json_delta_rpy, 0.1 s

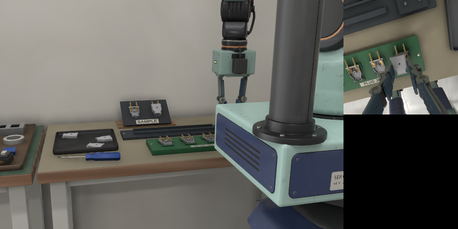R 410 -1 920, 1 0 -100, -2 -100 0, 29. Base. Camera -486 393 1179, 94 -24 -25, -25 -97 1

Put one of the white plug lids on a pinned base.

{"arm": {"position": {"x": -0.6, "y": -2.6, "z": -1.1}, "grip": 0.15}}
